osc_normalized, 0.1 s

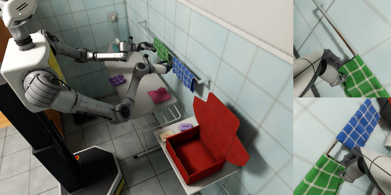R 801 86 265, 72 66 -20, 64 -75 -17, 3, tips 18 44 133, 24 62 135, 7 64 135, -11 61 131. L 793 281 271, 69 -70 -18, -68 -71 18, 9, tips 17 -40 133, 24 -64 135, 7 -66 135, -11 -66 131. Base. Camera 283 -881 999, 24 67 -70, 92 -39 -6

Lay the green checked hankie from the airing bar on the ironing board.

[0.000, 0.000, 0.000, 0.000, 0.000, 0.000, 0.97, 0.000, -0.009, 0.001, 0.000, 0.000, 0.000, 0.000, 0.000, 0.000, 0.000, 0.000, 0.000, 0.000, 0.000, 0.000, 0.000, 0.000, 0.000, 0.88, 0.007, -0.037, -0.012, -0.001, 0.026, -0.011, 0.000, 0.019, -0.010, 0.000, 0.000, 0.000, 0.000, 0.000, 0.000]
